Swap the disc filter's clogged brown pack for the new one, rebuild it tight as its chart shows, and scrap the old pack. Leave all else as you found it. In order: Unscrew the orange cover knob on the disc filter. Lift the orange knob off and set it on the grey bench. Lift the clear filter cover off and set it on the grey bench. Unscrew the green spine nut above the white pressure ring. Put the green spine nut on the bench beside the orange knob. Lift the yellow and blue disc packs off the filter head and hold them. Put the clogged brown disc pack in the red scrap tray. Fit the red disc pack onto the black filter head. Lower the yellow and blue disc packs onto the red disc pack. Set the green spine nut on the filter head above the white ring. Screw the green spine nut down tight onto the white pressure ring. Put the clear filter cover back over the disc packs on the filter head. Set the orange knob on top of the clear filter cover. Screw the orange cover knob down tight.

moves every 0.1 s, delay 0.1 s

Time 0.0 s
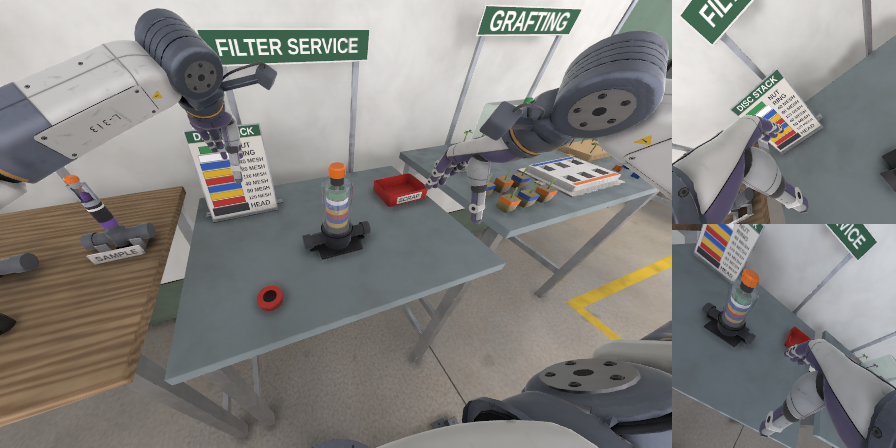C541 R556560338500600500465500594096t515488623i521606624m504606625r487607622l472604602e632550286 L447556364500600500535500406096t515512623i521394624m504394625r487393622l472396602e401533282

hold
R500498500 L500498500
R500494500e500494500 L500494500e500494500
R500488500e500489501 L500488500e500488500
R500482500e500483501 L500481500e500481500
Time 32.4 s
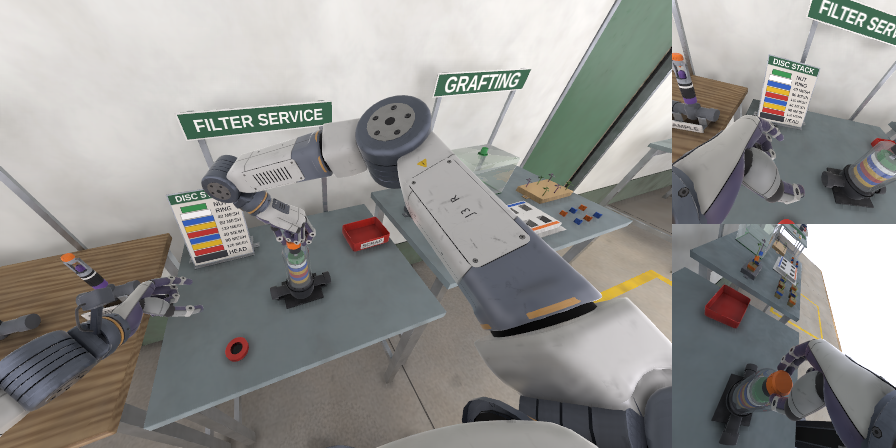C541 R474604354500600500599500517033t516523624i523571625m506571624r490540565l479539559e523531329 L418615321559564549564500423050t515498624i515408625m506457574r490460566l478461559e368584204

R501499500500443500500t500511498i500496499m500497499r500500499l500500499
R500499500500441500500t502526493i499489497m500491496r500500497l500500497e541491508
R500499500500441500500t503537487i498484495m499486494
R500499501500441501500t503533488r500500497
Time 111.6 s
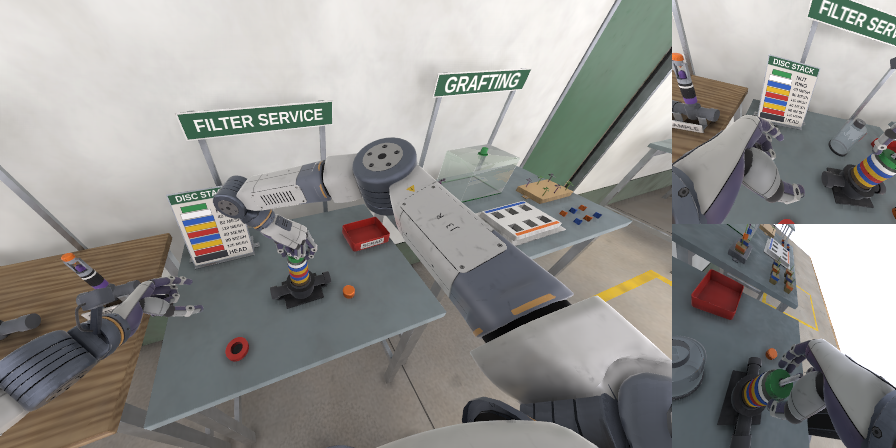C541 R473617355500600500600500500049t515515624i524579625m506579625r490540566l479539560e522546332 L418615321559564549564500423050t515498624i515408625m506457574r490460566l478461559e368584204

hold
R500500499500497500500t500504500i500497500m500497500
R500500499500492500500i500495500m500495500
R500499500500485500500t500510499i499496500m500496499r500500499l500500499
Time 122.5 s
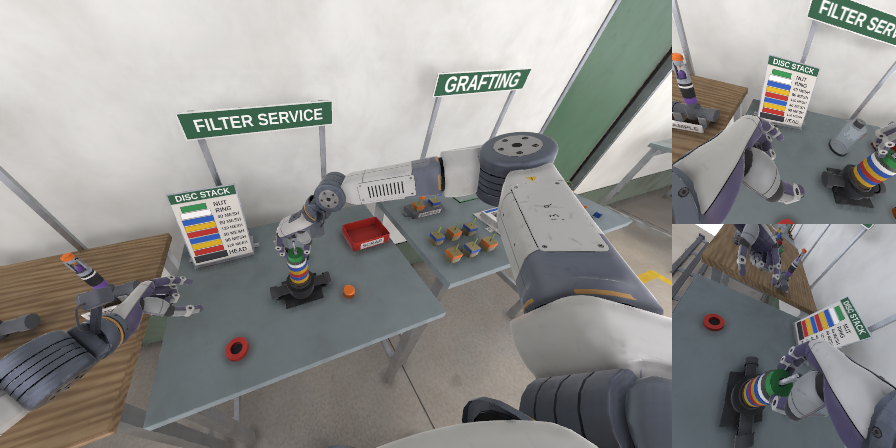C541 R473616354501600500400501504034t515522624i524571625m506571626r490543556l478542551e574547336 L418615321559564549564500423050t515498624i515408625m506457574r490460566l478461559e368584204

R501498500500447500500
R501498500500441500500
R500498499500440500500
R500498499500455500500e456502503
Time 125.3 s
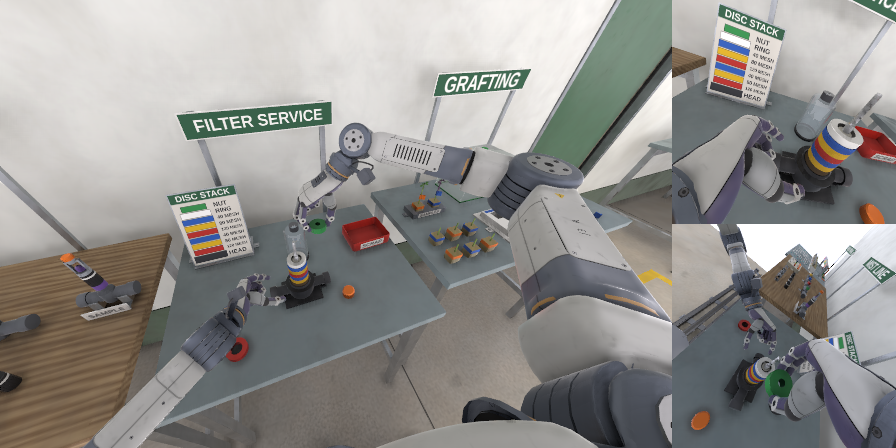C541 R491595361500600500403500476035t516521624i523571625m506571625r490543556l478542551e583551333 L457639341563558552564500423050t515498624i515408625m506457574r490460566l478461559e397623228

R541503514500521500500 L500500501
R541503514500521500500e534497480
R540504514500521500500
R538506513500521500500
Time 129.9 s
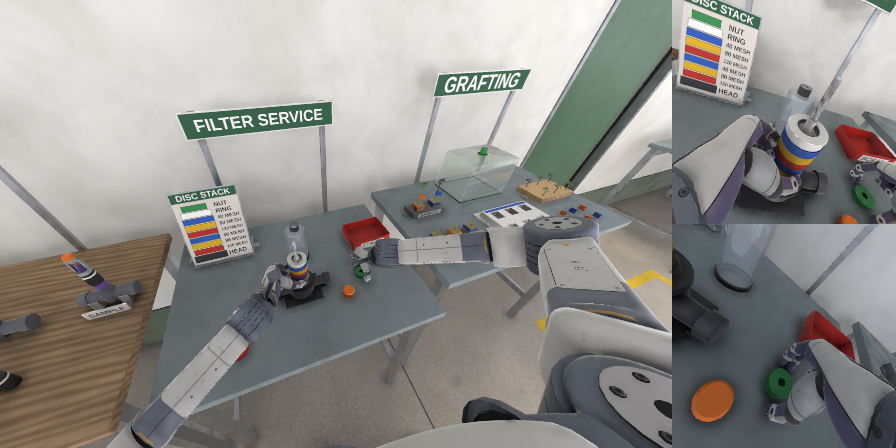C541 R523659372500600500466500594064t515507625i524587625m506586625r490541560l478540554e602574321 L472640354563557553564500423031t515485624i515422625m506456572r490460564l479461558e411628242

R500499500r500500502l500500502 Lm500500497
R500492500i500496501m501500501r500500502l500500502 Lm500500497r500500497l500500498
R500485500i500497500m500496501l501499502 Li504525495m500500497r500500497l500500498
R499479500m500494501r500500502
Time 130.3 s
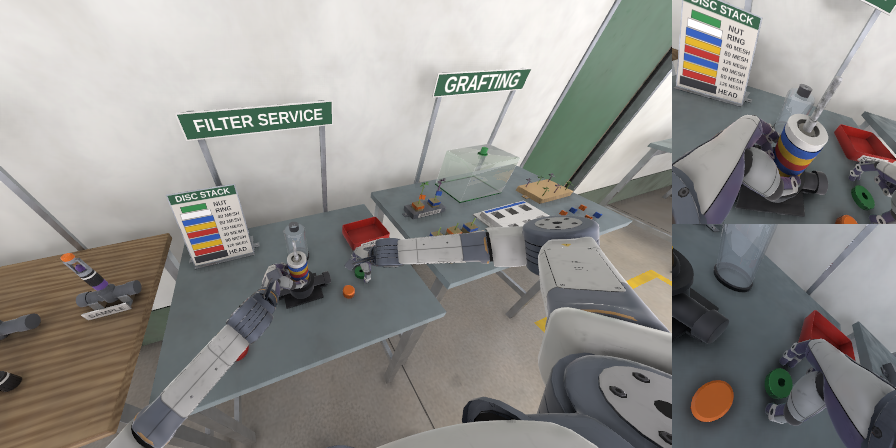C541 R523659372500600499466501594064t515509624i524586625m506591624r490541564l478540558e602574321 L472640354563557553564500423031t515485624i514422625m506456568r490460561l479461555e411628242

R499480500i500499500 Lm500500497r500499497l500499498
R500486500m500497500
Lm500500497l500499498
hold
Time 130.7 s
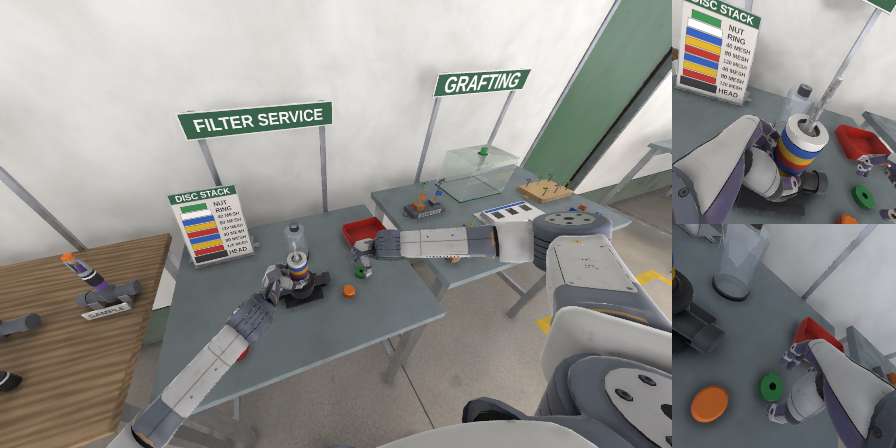C541 R523651372500600500465500594060t515509625i524584625m506585625r490541566l479539559e604571321 L472640353563557552564500423031t515485624i516422625m506456565r490459558l478460552e411628242

Lm500499498r500499499l500499499
hold
Lm499503500
Lm499503500
hold
Lm500502501
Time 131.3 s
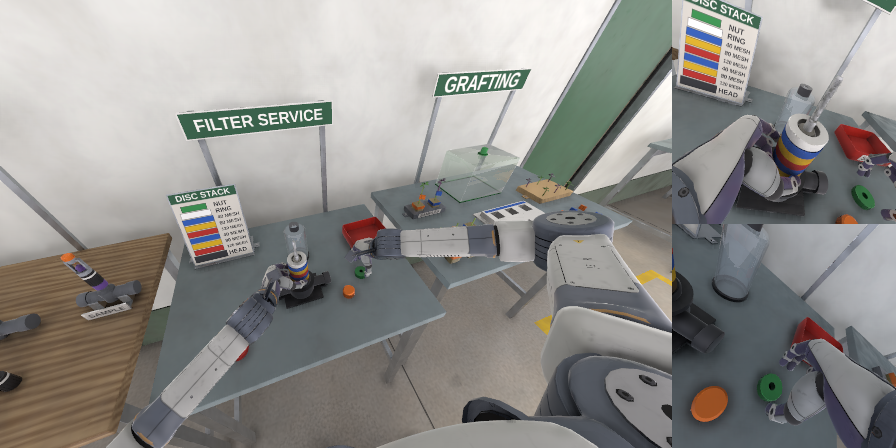C541 R523651372500600499465501594060t515509625i524584625m506585625r490541566l479539559e604571321 L472640353563557552564500423029t515485624i516422625m505459563r490458557l478459551e411628242

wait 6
R501492500500502502500 L500497500
R500483500499504504500 L500492500
R498471498498507508500 L500484500
R494465493497509512500e512486493 L500477499
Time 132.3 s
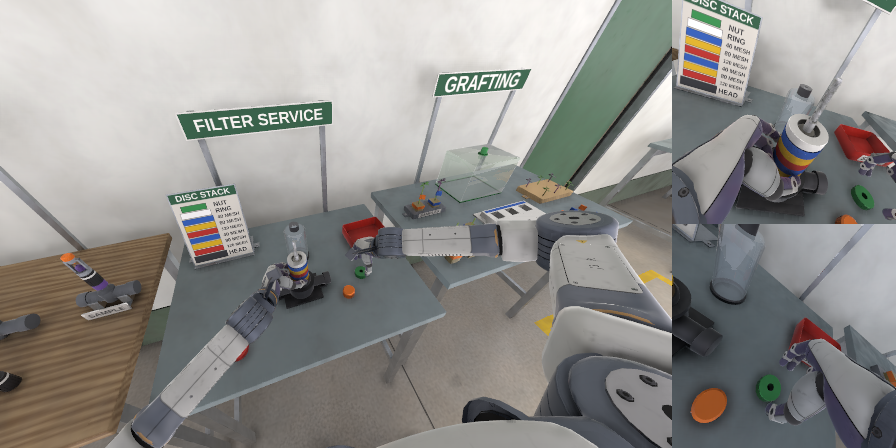C541 R523649372498600499468500595060t515509625i524584625m506585625r490541566l479539559e605570320 L472640353563557552564500423029t515485624i516422625m505460564r490458557l478459551e411627242

R488467487496510515500e512490492 L500468499
R482476482496511517500 L500463500
R477487478496511518500 L501460500
R475492476497511519500 L501458500e495489518
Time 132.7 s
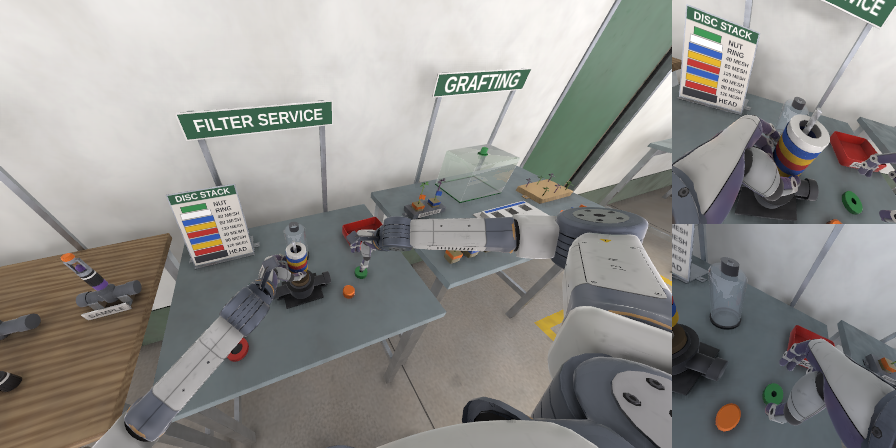C541 R518637368480598496480500598060t515509625i524584625m506585625r490541566l479539559e609567317 L472629353563557552564500423029t515485624i516422626m505460564r490458557l478459551e409625245

R474495474498510519500 L500459500e494487519
R474495475499510518500 L500458500e495486520
R478496479499509515500 L500460500e497487519
R484497484499507512500 L500460500e498486520
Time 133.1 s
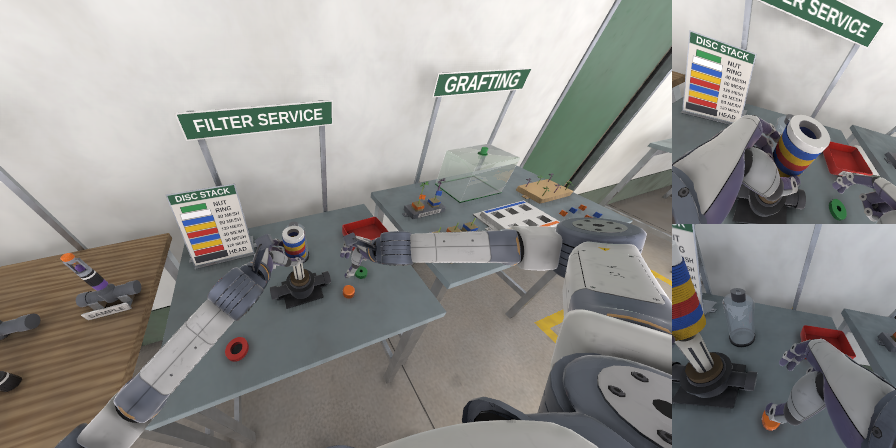C541 R508634358456590497494500600060t515509625i524584625m506585625r490541566l479539559e610572316 L472614353563557552564500423029t515485624i516422626m505460564r490458557l478459551e407621252

R491499491 L497463499
L494468498
L485479495
L476489492
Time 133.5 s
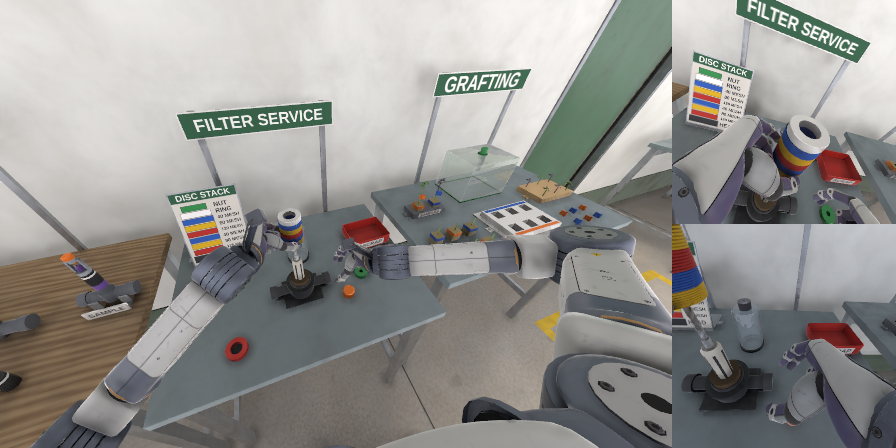C541 R503633354447585500500500600060t515509625i524584625m506585625r490541566l479539559e609575315 L471600353563557552564500423029t515485624i516422626m505460564r490458557l478459551e406616258

L466496488
L460498486e469493473
L457500485e467490469
L456500485e467489467
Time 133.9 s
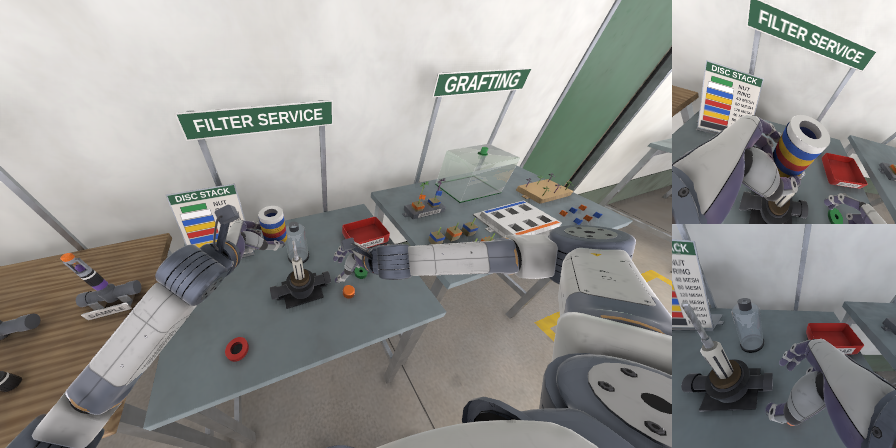C541 R503633354447585499500500600060t515509625i524584625m506585625r490541566l479539559e609574315 L460597349563557552564500423029t515485624i516422626m505460564r490458557l478459551e398614252

L457500485e470488466
L458500486e472487466
L461499487e475486468
L467500488e480487472
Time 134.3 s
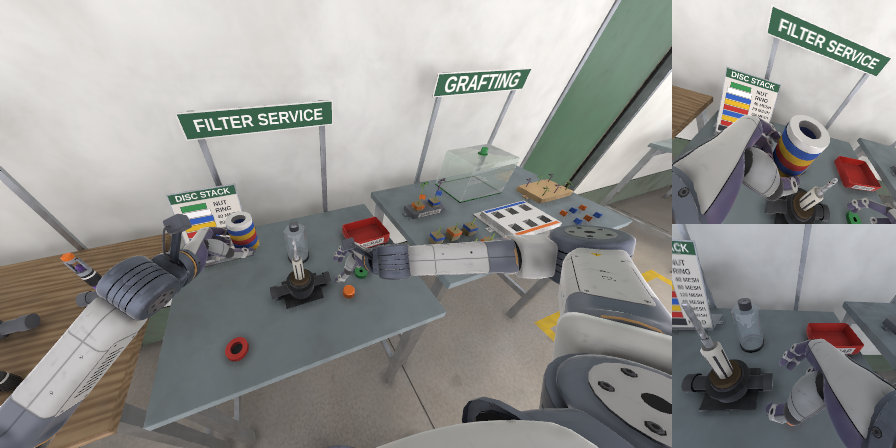C541 R503633354447585499500500600060t515509625i524584625m506585625r490541566l479539559e609574315 L444597343563557553564500423029t515485624i516422626m505460564r490458557l478459551e386609239

L476500491
L485500495
L492499498
hold
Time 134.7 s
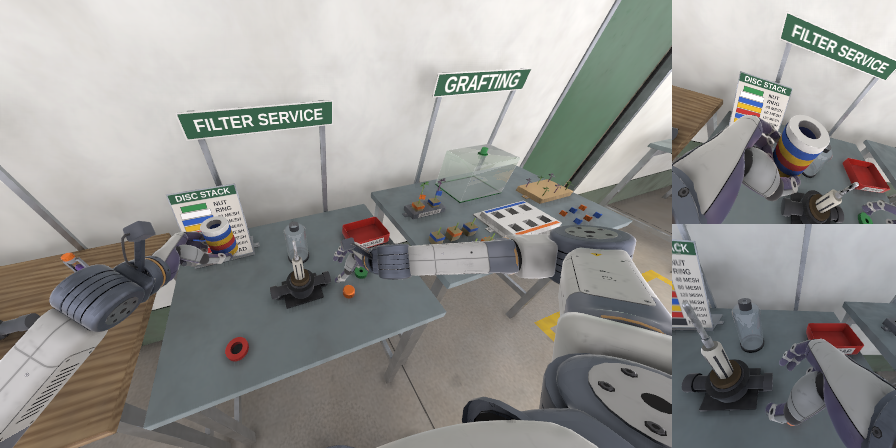C541 R503633354447585499500500600060t515509625i524584625m506585625r490541566l479539559e609574315 L434597340563557552564500423029t514485624i516422626m505460564r490458557l478459551e381605231

hold
hold
Rt500499500i500501500m500499500
Rt500495501i498507501m499489498
Rt500487500i495514500m499467479
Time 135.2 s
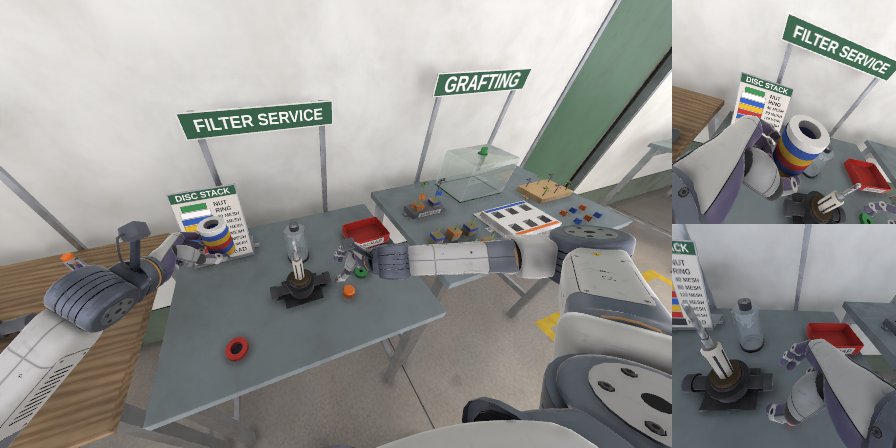C541 R503633354447585499500500600060t515509625i524584625m506584625r490541566l479539559e609574315 L433596340563557552564500423029t514485624i516422626m505460564r490458557l478459551e380605230

Rt500482499i494517499m499462460
Rt500484498i494513498m500473455
Rt500490498i498509498
Ri497504499m501498487
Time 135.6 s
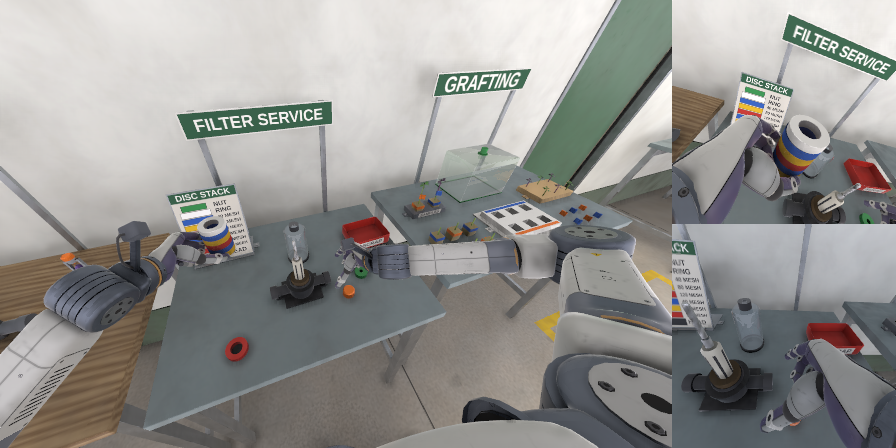C541 R503633354447585499500500600069t515490624i517603625m505545582r490541566l479539559e609574315 L433596340563557552564500423029t514485624i516422626m505460564r490458557l478459551e380605230

Rm501499495
hold
R497501500t500515502i500489502m500500499
R491504500t500515501i500488501
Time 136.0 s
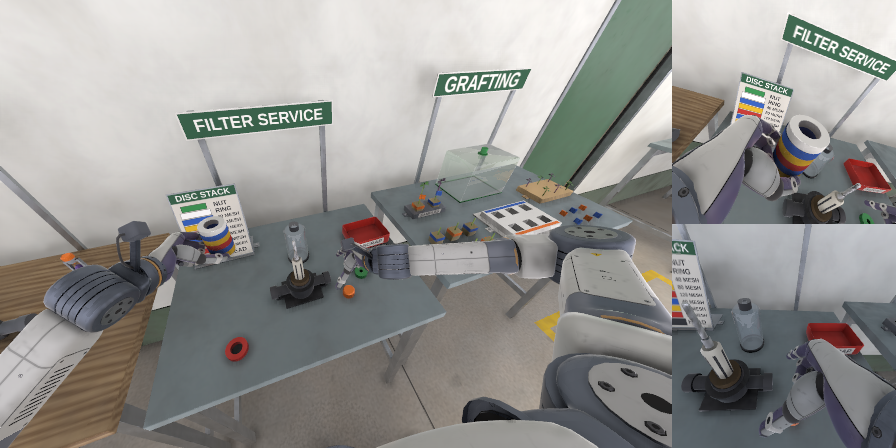C541 R503633354447585499500500600071t515488623i515604624m506544574r490541566l479539559e609574315 L433596340563557552564500423029t514485624i516422626m505460564r490458557l478459551e380605230

R481510500i500488501
R470516500t500502501i500499500m500500499r500500499
R461519500t500501500i500501499m500499500r500499500e464521519
R457519501t500506500i500497500e460520520
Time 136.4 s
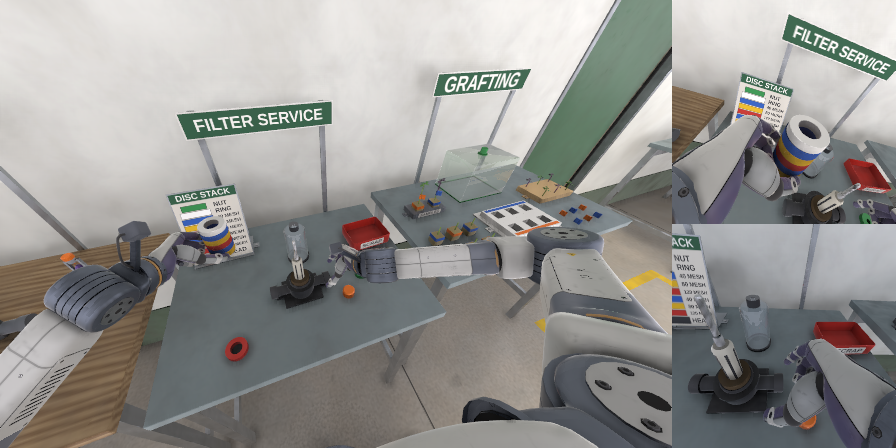C541 R495637354447585499499501600052t515501625i515593626m506544574r490541566l479539559e603578319 L433596340563557552564500423029t514485624i516422626m505460564r490458557l478459551e380605230

R457517500t500516499i500486500m500500498r500500498l500500498e459518518
R461512500t501523498i501479500m500500497r500500497l500500497e462517514
R468507500t500499500i500499500m500501500r500501500l500500501e469512510
R477503500t500488500i500509499m500500502r500500502l500500502e478507507
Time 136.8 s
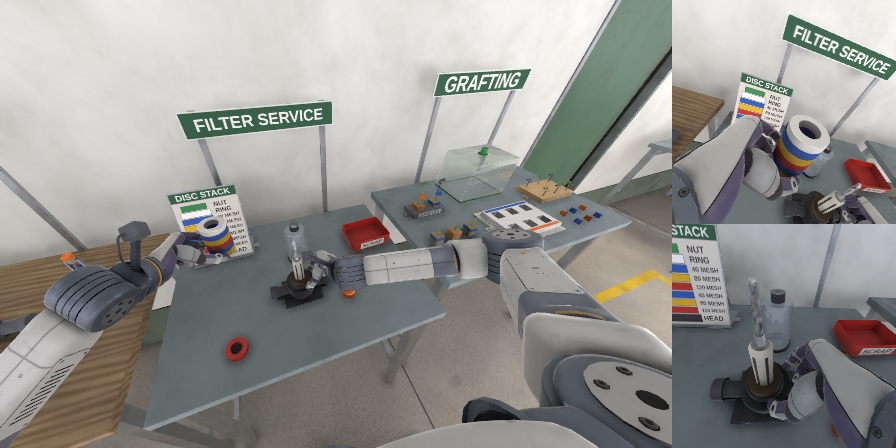C541 R480643354447585499500501600026t516519624i516577626m506543572r490540564l479539557e588585325 L433596340563557552564500423029t515485624i516422626m505460564r490458557l478459551e380605230

R486501500t499483500i499514499l500500502
R493500500i500507499
Rt500497500
hold
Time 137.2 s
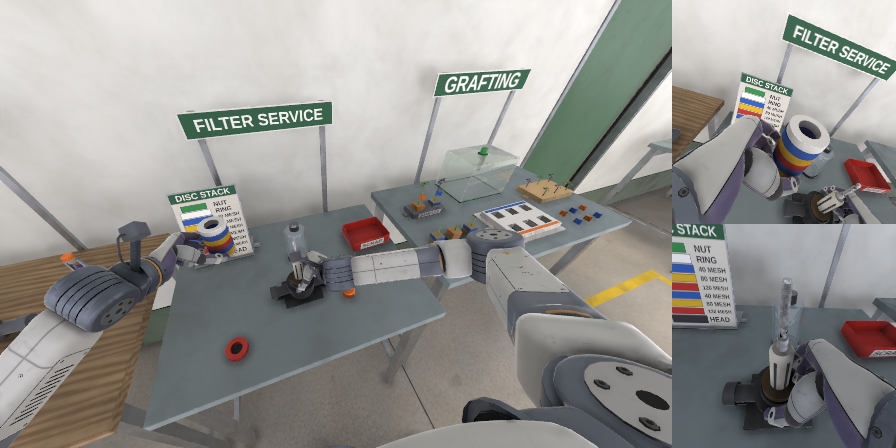C541 R475644354447585499500501600049t515503624i515591625m506543574r490540566l479539560e582588327 L433597340563557552564500423029t514485624i516422626m505460564r490458557l478459551e380605230

Ri500499500
Rt500506500i500494500
Rt500511500i500488500 L500500500
Rt500511500i500488500
Rt500511500i500488500
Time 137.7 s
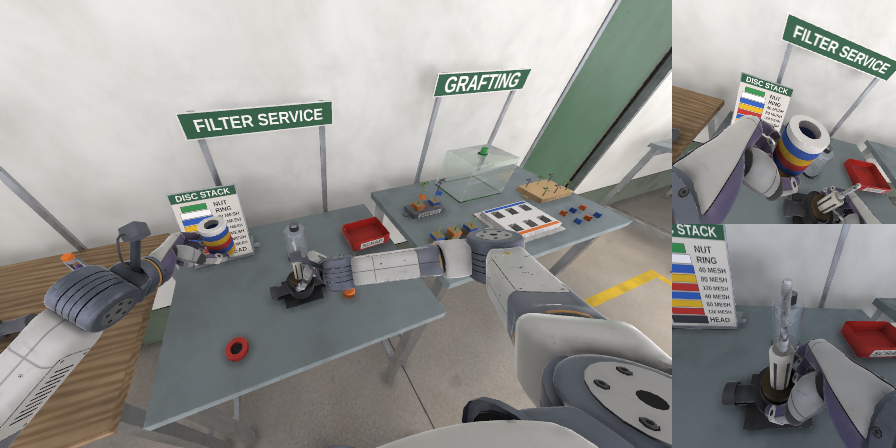C541 R474644354447585499500500600038t515510625i515583625m506543574r490540566l479539560e582588327 L433597340563557552564500423029t514485624i516422626m505460564r490458557l478459551e380605230

Rt500510500i500501500
Rt500501500i500496500r500500499
R500499499t500504499i501491499m500500497r500500497l500500498
R500495500t500504499i501488499l501500497
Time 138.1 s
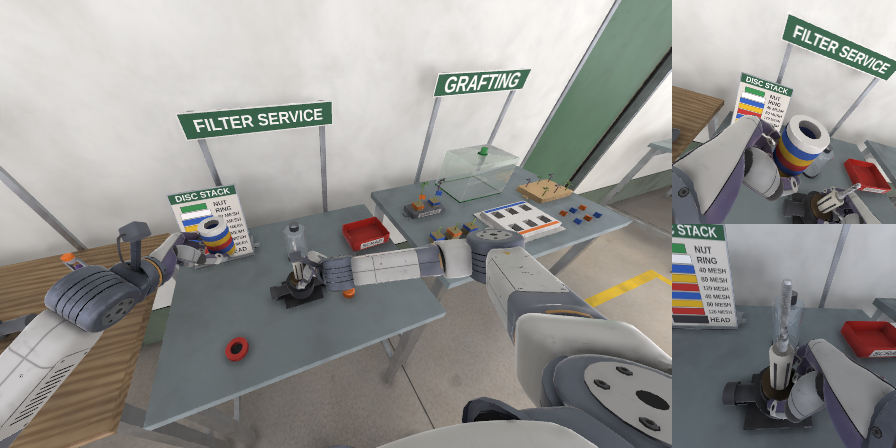C541 R474643354447585499500500600033t515514625i515581626m506543574r490540566l479539560e582588327 L433597340563557552564500423029t514485624i516422626m505460564r490458557l478459551e380605230

R500489500t500510499i501487499m500500497r500500497
R500476500t501512498i501486498m500500497r500500497l501501497
R500463499t501514498i501486498m500500497
R500452500t501515498i501484497m500500497r500500497l500500498e503477507
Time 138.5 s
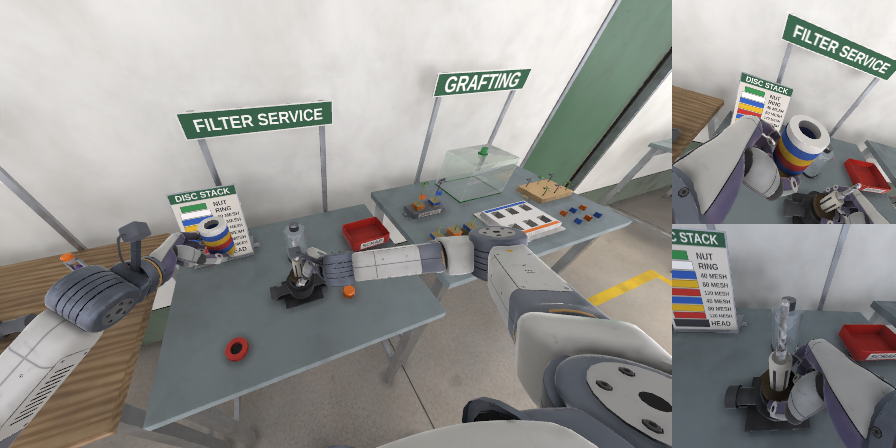C541 R475638354447585499500500600032t515514624i515578625m506544570r490540562l479540556e583586327 L433597340563557552564500423029t514485624i516422626m505460564r490458557l478459551e380605230

R500447500t501516498i501483497m500500497r500500497l500500498e503473508
R500445500t501517498i502482497m500500497l500500498e502471508
R500444500e501472507
R500444500t502518498i503482497m500500497r499501498l500501498e501473506
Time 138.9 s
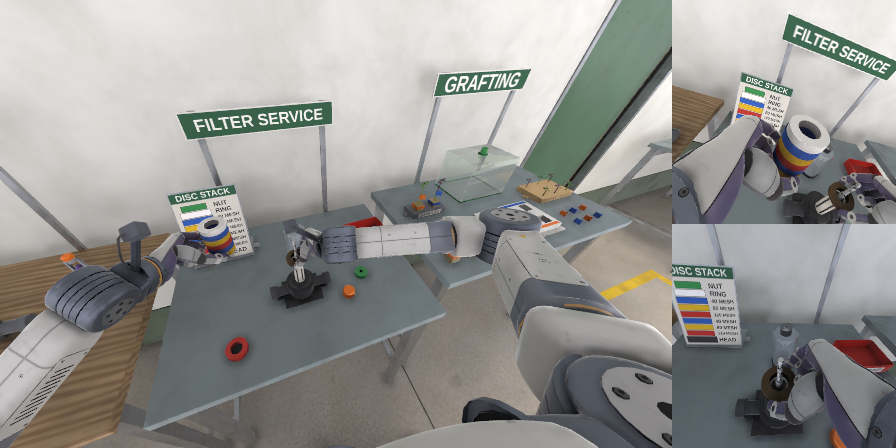C541 R475618354447585500500500600032t515514624i514578625m506544566r491540559l479540553e584577330 L433597340563557552564500423029t514485624i516422626m505460564r490458557l478459551e380605230

R501446501500501500500e501474505
R505457506500502500500e502478503
R512469514500504500500t501518497m500501498r500501499l500501499e505482500
R522485527500508500500e512489496
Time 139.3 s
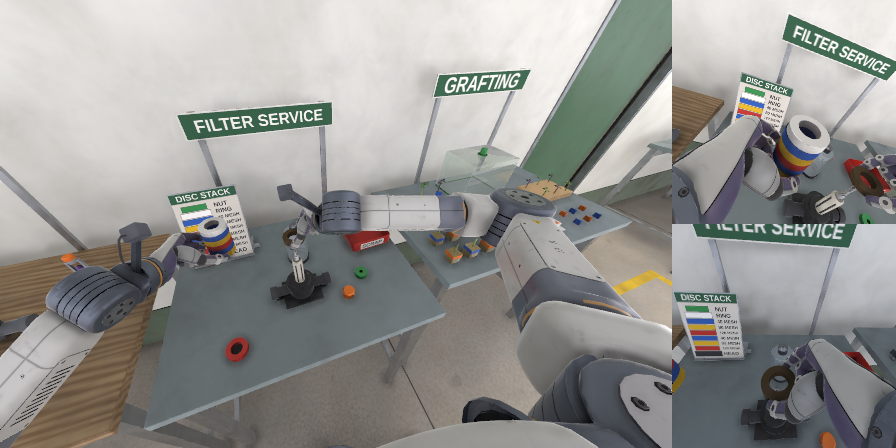C541 R476600356447585501501500600031t515514625i516578625m506544564r490541557l478541552e584567332 L433597340563557552564500423029t514485624i516422626m505460564r490458557l478459551e380605230

R531496538500512499500
R536507544500514499500r500501499
R537514545500514499500
R535521544500513500500
